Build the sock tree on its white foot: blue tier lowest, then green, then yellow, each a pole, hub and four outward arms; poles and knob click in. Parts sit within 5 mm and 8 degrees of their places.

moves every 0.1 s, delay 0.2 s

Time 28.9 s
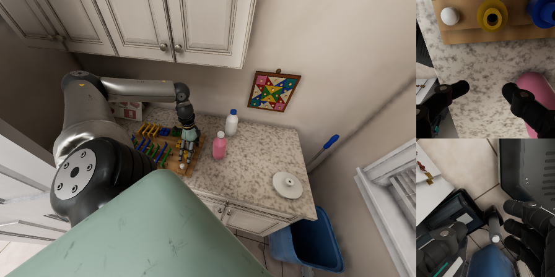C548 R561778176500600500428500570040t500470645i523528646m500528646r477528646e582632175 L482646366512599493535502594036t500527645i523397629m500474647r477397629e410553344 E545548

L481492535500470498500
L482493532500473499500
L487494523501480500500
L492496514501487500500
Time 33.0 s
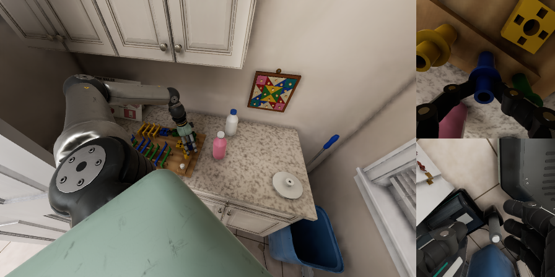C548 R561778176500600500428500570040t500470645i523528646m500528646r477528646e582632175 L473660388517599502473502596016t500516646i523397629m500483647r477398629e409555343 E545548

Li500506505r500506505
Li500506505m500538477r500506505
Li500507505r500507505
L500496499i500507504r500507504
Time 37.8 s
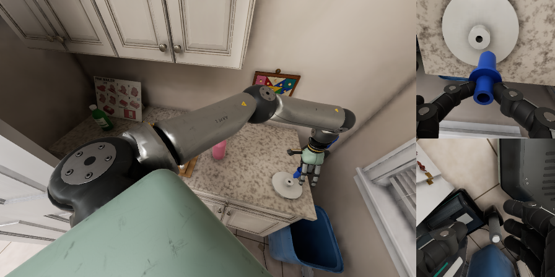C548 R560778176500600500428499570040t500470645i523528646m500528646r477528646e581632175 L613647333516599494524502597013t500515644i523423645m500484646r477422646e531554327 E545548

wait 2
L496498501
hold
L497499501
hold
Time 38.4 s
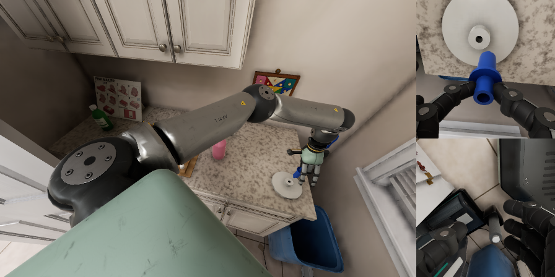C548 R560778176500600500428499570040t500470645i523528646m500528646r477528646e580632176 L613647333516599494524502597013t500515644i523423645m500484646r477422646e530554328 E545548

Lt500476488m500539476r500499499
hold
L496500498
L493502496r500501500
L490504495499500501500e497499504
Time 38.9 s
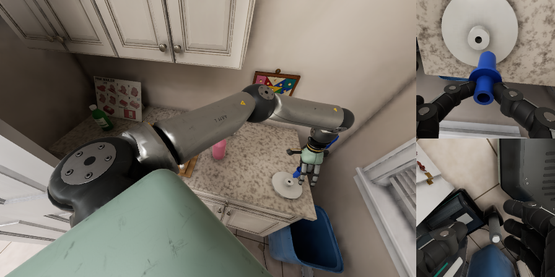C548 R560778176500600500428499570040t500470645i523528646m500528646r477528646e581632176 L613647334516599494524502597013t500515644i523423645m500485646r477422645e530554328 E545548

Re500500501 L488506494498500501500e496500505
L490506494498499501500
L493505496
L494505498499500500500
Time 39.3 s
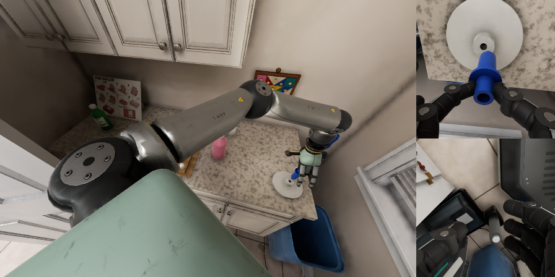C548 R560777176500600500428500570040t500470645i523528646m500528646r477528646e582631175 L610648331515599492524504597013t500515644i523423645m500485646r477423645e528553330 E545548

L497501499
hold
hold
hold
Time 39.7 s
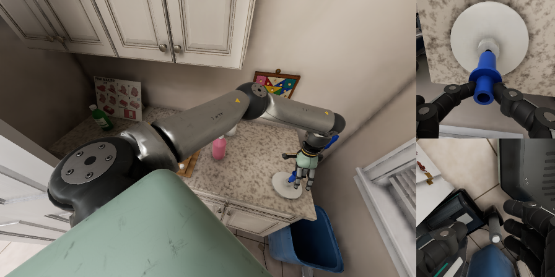C548 R560778176500600500428499570040t500470645i523528646m500528646r477528646e581632176 L608651330514599491523505597013t500515644i523423645m500485646r477423645e527555332 E545548

L498500500
L498502501
L499503501
L499504500
L498504500
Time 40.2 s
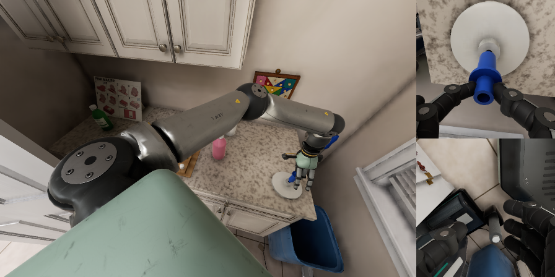C548 R560778176500600500428499570040t500470645i523528646m500528646r477528646e580632176 L608652330514599491523505597013t500515644i523423645m500485646r477423645e527555332 E545548

L497504500
L498504500
L498505500
L498504500
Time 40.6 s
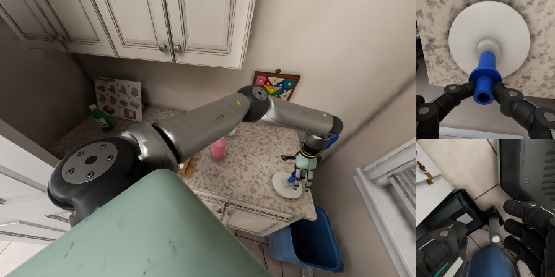C548 R560778176500600500428499570040t500470645i523528646m500528646r477528646e580632176 L608654330514599491523505597013t500515644i523423645m500485646r477423645e527557331 E545548

L498503500
L498502500
hold
hold
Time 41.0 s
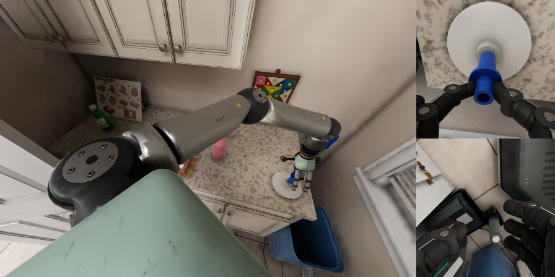C548 R560778176500600500428499570040t500470645i523528646m500528646r477528646e580632176 L609656330514599491523505597013t500515644i523423645m500485646r477423645e528558330 E545548

L498500500
L498502500
L498504499
L498505499
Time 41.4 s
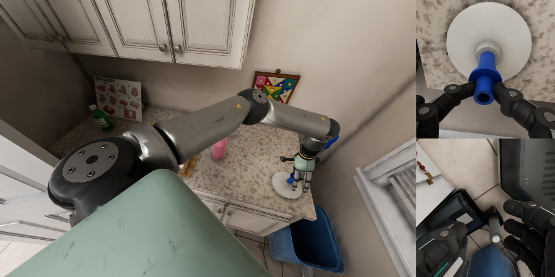C548 R560778176500600500428499570040t500470645i523528646m500528646r477528646e580632176 L609657330514599491523505597013t500515644i523423645m500485646r477423645e528558330 E545548

L498507499
L498509499499501500500
L498512499
L498514499t500476487m500538477
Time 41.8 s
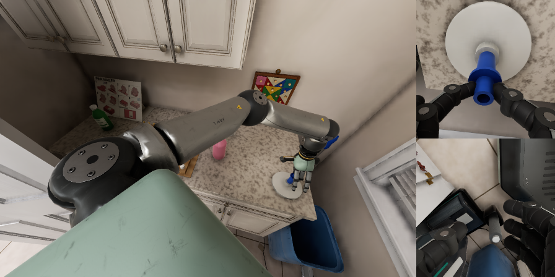C548 R561778177500600500428499570040t500470645i523528646m500528646r477528646e581632176 L609658331515598491523505597012t500514644i523423645m500484646r477423645e529559330 E545548

L497515498
L497516497
L497516497
hold
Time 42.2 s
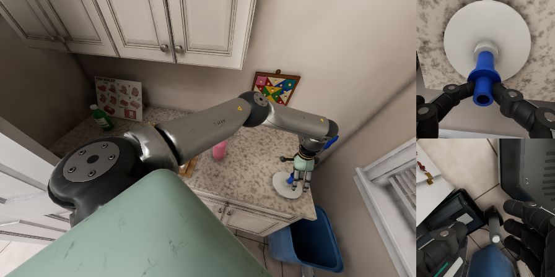C548 R561779177500600500428499570040t500470645i523528646m500528646r477528646e581632177 L610658332516598491524505597012t500514643i523423645m500484645r477423645e530560330 E545548

hold
L498511498
L498507498
L498503498
L498500498
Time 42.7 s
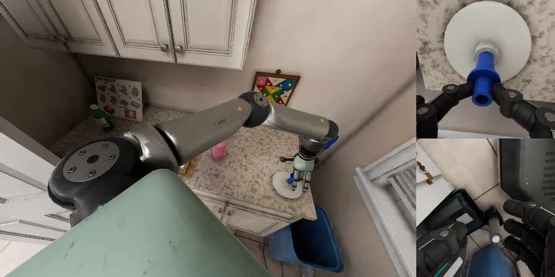C548 R561778177500600500428499570040t500470645i523528646m500528646r477528646e582632177 L610658332515598491524505597012t500513642i523423645m500483645r477423645e530560330 E545548

L498498498
L498497499
hold
Lm500537479
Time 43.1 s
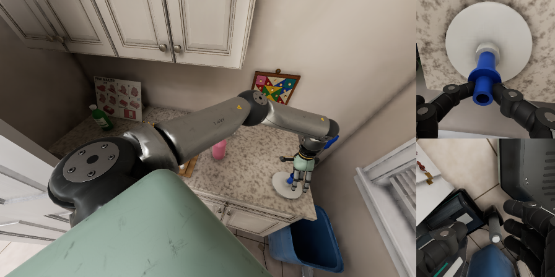C548 R561778176499600500428499570040t500470645i523528646m500528646r477528646e581632176 L609658331514598490524506597013t500514643i523423645m500484646r477423645e528559330 E545548

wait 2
Lt500483492m500533483
Lt500497502i500501501m500513497r500501501
Lt500527509i500502501m500481507r500502501
Lt500548505i500503501m500459505r500503501
Lt500553500i500503501m500446500r500503501
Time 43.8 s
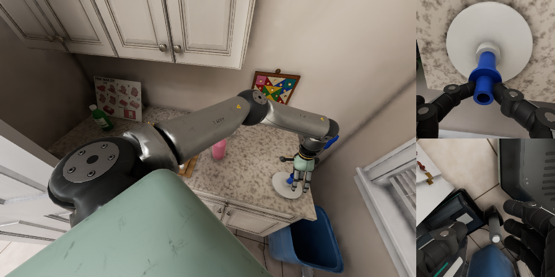C548 R560778176500600500428499570040t500470645i523528646m500528646r477528646e581632175 L609658330515598490524506597013t500515644i523423645m500484646r477423645e528559330 E545548

hold
Lt500524494m500476495
Lt500513495m500489496
Lt500508497
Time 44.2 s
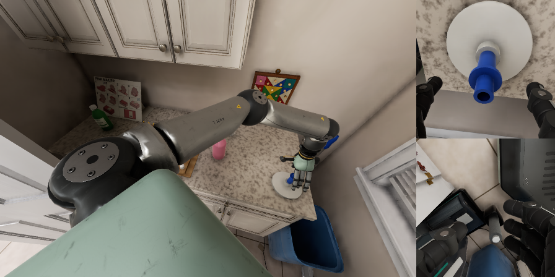C548 R560778176500600500428499570040t500470645i523528646m500528646r477528646e581632176 L609657331515598490524506597096t500557651i523425646m500443651r477426646e528559330 E545548

L498495499t500502498i500504500m500501499r500504500
L498488499t500496499i500507500m500506500r500507500
L495485500500499500500t500492499i500510500m500509500r500510500
L489487501500498500500t500490500i500510500m500510500r500510500
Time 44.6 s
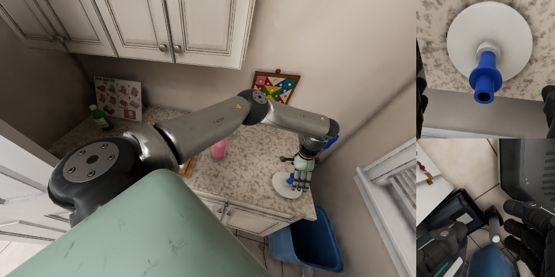C548 R560778176500600500428499570040t500470645i523528646m500528646r477528646e581632176 L609657330515598490524506597126t500573646i523427647m500427647r477427647e528559331 E545548

L479494502500497499500t500491500i500511500m500511500r500511500
R499499500 L465503504500495499500t500492500i500511500m500511500r500511500
L454511505500493498500t500494500i500511500m500511500r500511500
L448515505501492497500t500494500i500511500m500511500r500511500e455505535
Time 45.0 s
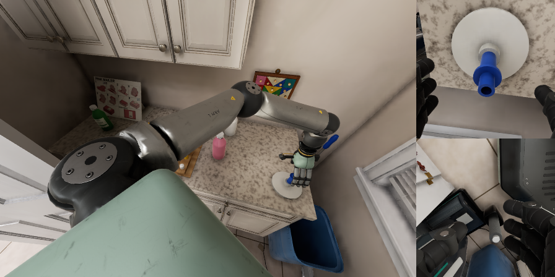C548 R560778176499600500428499570040t500470645i523528646m500528646r477528646e580632176 L604652331515598491521505598107t500563645i523439647m500439647r477439647e522555337 E545548

Re500500500 L445517505501492496500t500494500i500504500m500509500r500504500
L446516504502492495500t500492500i500504500m500504500r500504500
L446514504502491495500t500491500i500504500m500503500r500504500
L445513506501490496500t500499500i500501500m500501500r500501500
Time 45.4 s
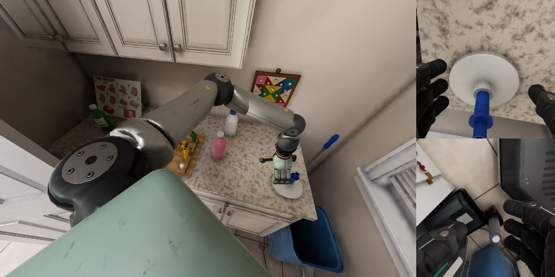C548 R561778176500600500428500570040t500470645i523528646m500528646r477528646e581632175 L584658333520598495510503599087t500557646i523451647m500452647r477451647e502556351 E545548

L445509508501489498500t500491500i500507500m500507500r500507500
L446505510500487499500t500500499i500502500m500501500r500501500
L445501511500486499500t500496500i500501500
L446497512500485499500t500495500i500502500m500501500r500502500e449497503
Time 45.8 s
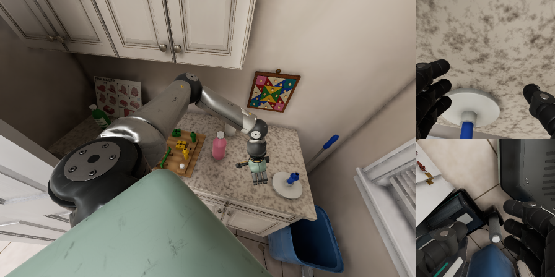C548 R561778176500600500428500570040t500470645i523528646m500528646r477528646e581632175 L561664336527596501494500600079t500551646i523454647m500455647r477454647e479560359 E545548

L447493514500483499500t500485499i500507499m500507499r500507499e448494500
L450490517500481499500t500499500i500499500m500499500r500499500e448493497
L451487519500480499500m500497500
L452484521500479499500t500506500
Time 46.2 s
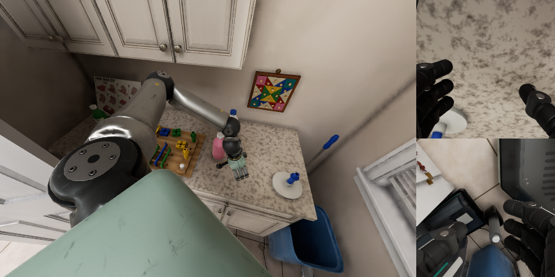C548 R561778176500600500428500570040t500470645i523528646m500528646r477528646e581632175 L537663342528596507471501596069t500545645i523458647m500458647r477458647e455560361 E545548

L454482523500478499500r500498500
L458480523500478499500
L460479524500478500500
L463481523500478500500
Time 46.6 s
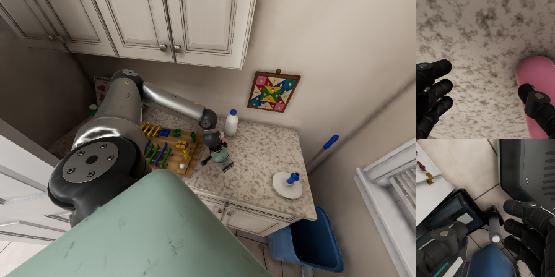C548 R561778176500600500428500570040t500470645i523528646m500528646r477528646e581632175 L517656351526595516443502582073t500546645i523455647m500456647r477455647e432557356 E545548

L464482523501478499500
L465484522501478499500
L466487520501478499500
L465490520501477499500
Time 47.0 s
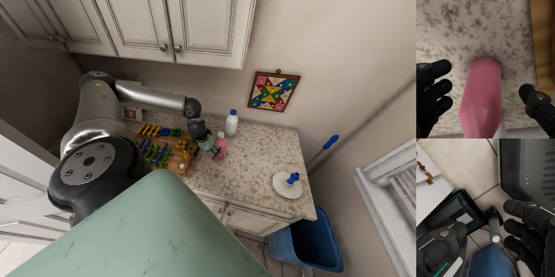C548 R561778176500600500428500570040t500470645i523528646m500528646r477528646e581632175 L500648362521595524419503558074t500546645i523455647m500455647r477455647e415555348 E545548

L466493518501478500500
L467495517501478500500
L468496516501478499500
L467497516501478499500
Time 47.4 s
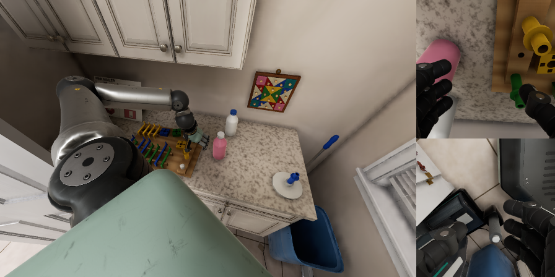C548 R561778176500600500428500570040t500470645i523528646m500528646r477528646e582632175 L485644372513595530404504528074t500547645i523455647m500455647r477455647e406556340 E545548

L468498515501479499500
L469500515501478500500e492504492
L469501514501478500500
L469502514501478500500
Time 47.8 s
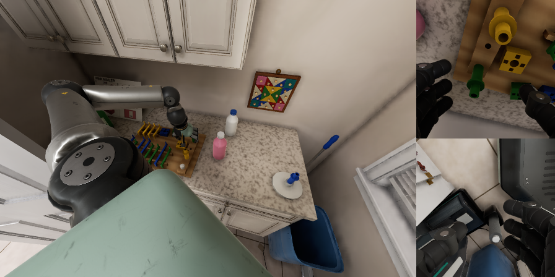C548 R561778176500600500428500570040t500470645i523528646m500528646r477528646e582632175 L470643379504594533400506495074t500547645i523455647m500455647r477455647e400556335 E545548

L469505512501478500500
L470508510501478499500
L470510508500478499500
L470512507500478500500
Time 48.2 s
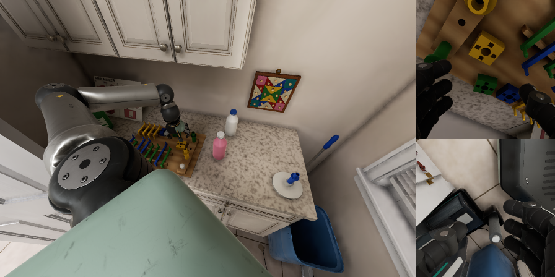C548 R561778176500600500428500570040t500470645i523528646m500528646r477528646e582632175 L457644386493594534408507463074t500547645i523455647m500455647r477455647e398557333 E545548

L471514508500478500500
L472515508500478500500
L472516510500477500500
L473516513499478499500
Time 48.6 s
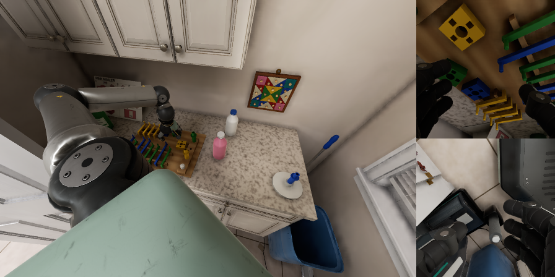C548 R561778176500600500428500570040t500470645i523528646m500528646r477528646e582632175 L444650390483594529425507434074t500547645i523455647m500455647r477455647e398557333 E545548

L474516519499478499500
L476515525499478500500
L479514533498478500500
L484513543498480500500e542501532
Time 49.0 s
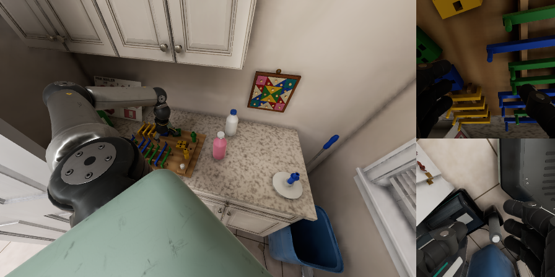C548 R561778176500600500428500570040t500470645i523528646m500528646r477528646e582632175 L432658396476595520452506413074t500547645i523455647m500455647r477455647e402557337 E545548

L493509548499485500500e552503533
L499503549499491500500e558508531
L503500539500495500500e552511524
L504498527e538511514
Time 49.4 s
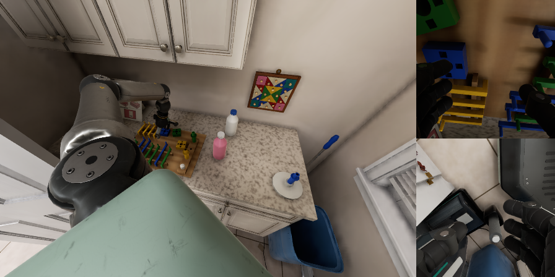C548 R561778176500600500428500570040t500470645i523528646m500528646r477528646e582632175 L425665414472596509479503402074t500547645i523455647m500455647r477455647e420558350 E545548

L502497514
hold
hold
hold
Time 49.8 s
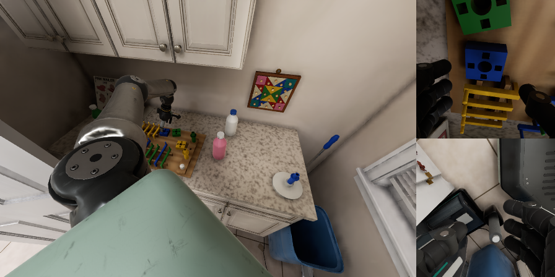C548 R561778176500600500428500570040t500470645i523528646m500528646r477528646e581632175 L426665426472596507484502401074t500547645i523455647m500455647r477455647e436562356 E545548

hold
hold
hold
L501499498
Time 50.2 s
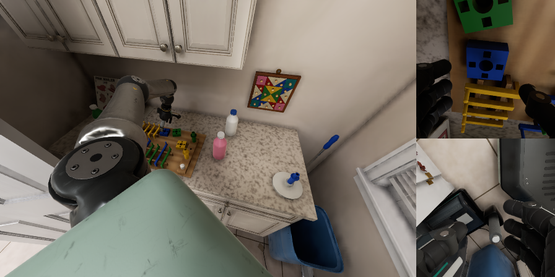C548 R561778176500600500428500570040t500470645i523528646m500528646r477528646e582632175 L426665427472596507484503401074t500547645i523455647m500455647r477455647e437562357 E545548

L501499497
hold
hold
L499503499
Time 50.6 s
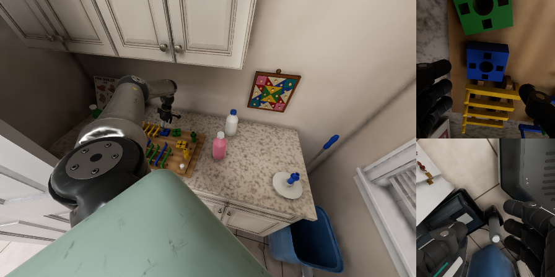C548 R561778176500600500428500570040t500470645i523528646m500528646r477528646e582632175 L426665427472596507484503401074t500547645i523455647m500455647r477455647e436562357 E545548

L497508500
L494515501500501500500
L492521501
L494523500500501501500
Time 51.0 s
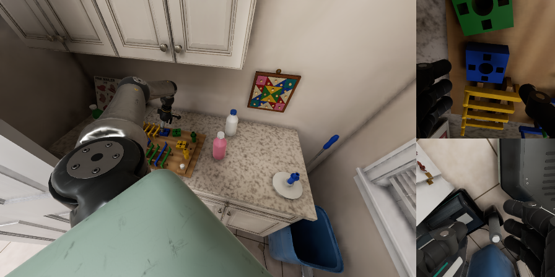C548 R561778176500600500428500570040t500470645i523528646m500528646r477528646e582632175 L426666427472596507484503401074t500547645i523455647m500455647r477455647e437563357 E545548

L497520500500501500500
L499516499500501500500
L499511498
L500505498
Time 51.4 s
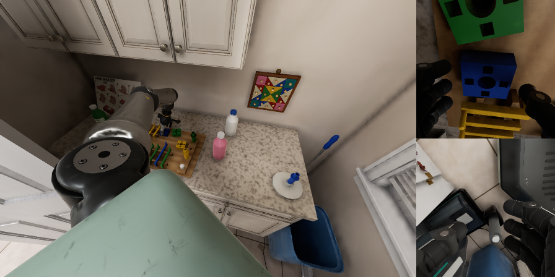C548 R561778176500600500428500570040t500470645i523528646m500528646r477528646e582632175 L423677428472596507482502402074t500547645i523455647m500455647r477455647e444572357 E545548

hold
hold
hold
hold
L499499498t500497500i500503500m500503500r500503500
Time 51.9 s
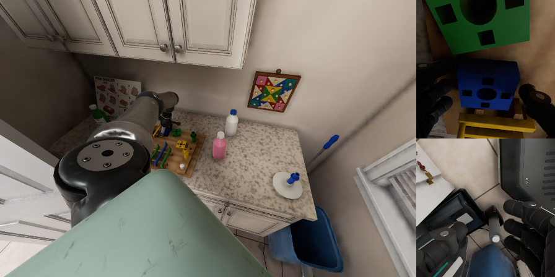C548 R561778176500600500428500570040t500470645i523528646m500528646r477528646e582632175 L423681428471596507482502402074t500547645i523455647m500455647r477455647e446576357 E545548

Lt500495500i500505500m500505500r500505500
L499499498
Lt500496500i500505500m500505500r500505500
Lt500496500i500505500m500505500r500505500
Lt500495500i500505500m500505500r500505500
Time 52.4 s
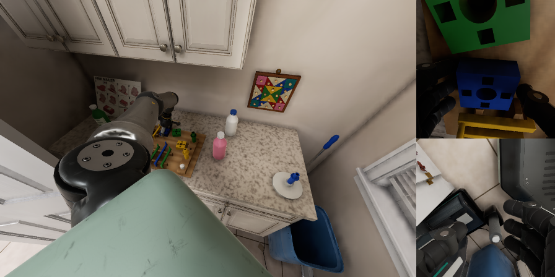C548 R561778176500600500428500570040t500470645i523528646m500528646r477528646e582632175 L423681428471596507482502402066t500543645i523459647m500459647r477459647e446576357 E545548

Li500505500m500505500r500505500
Lt500495500i500505500m500505500r500505500
Lt500500499i500505500m500505500r500505500
Lt500499500i500501500m500501500r500501500
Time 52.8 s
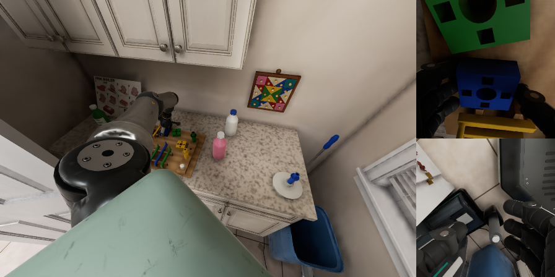C548 R561778176500600500428500570040t500470645i523528646m500528646r477528646e582632175 L423681428471596507482502402057t500539645i523465647m500465647r477465647e446576357 E545548

Lt500485497i500507499m500507499r500507499
Lt500469492i500513497m500513497r500513497
Lt500460486i500520495m500519495r500519495
Lm500520495r500520495
L500497498t500462486i500522495m500522495r500521495
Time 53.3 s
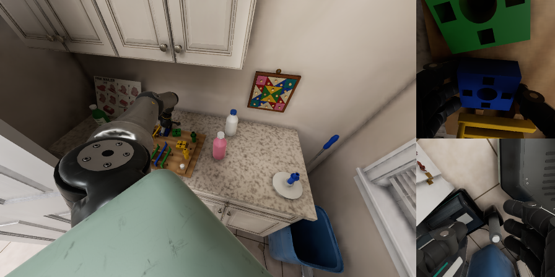C548 R561778176500600500428500570040t500470645i523528646m500528646r477528646e582632175 L423681428471596507482502402054t500538645i523466647m500466647r477466647e446576357 E545548

L500491497
L500482497501500500500
L500469497502501500500
L501458497504502501500
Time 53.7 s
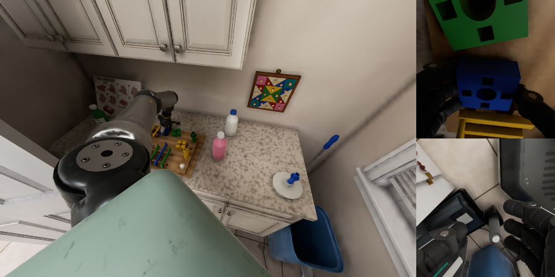C548 R561778176500600500428500570040t500470645i523528646m500528646r477528646e581632175 L423680428471596507482502402053t500536645i523466647m500466647r477466647e445574357 E545548

L502455495508504502500
L505457495512507503500
L508455495516511505500
L513451495519515507500
